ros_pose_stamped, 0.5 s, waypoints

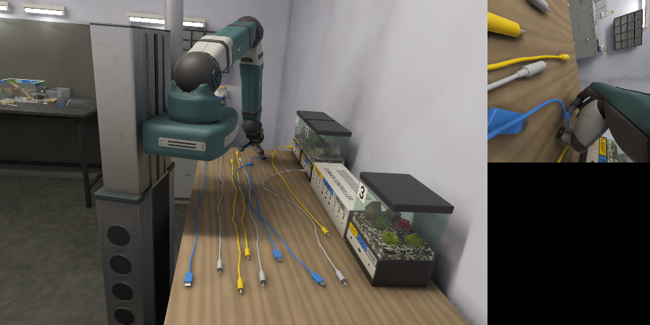R 218 578 5, 52 22 -83, -39 92 0, 4, tips 19 32 107, 18 58 109, 7 44 65. Base. Camera 278 -789 491, -10 93 -35, 99 14 8
pose: {position: {x: 0.2176, y: 0.5782, z: 0.0052}, orientation: {x: -0.192, y: 0.936, z: 0.058, w: 0.290}}
gripper: {position: 0.0037}
thumb: {thumb_x: 0.0192, thumb_y: 0.0323, thumb_z: 0.1074}
index: {index_x: 0.0184, index_y: 0.0583, index_z: 0.1086}
middle: {middle_x: 0.0066, middle_y: 0.0437, middle_z: 0.0655}
base: {forward: 0.0000, left: 0.0000, turn_left: 0.000}

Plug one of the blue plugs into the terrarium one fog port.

pose: {position: {x: 0.2879, y: 0.6123, z: 0.0401}, orientation: {x: -0.127, y: 0.953, z: 0.045, w: 0.272}}
gripper: {position: 0.0000}
thumb: {thumb_x: 0.0182, thumb_y: 0.0403, thumb_z: 0.1015}
index: {index_x: 0.0212, index_y: 0.0453, index_z: 0.1006}
middle: {middle_x: 0.0066, middle_y: 0.0443, middle_z: 0.0619}
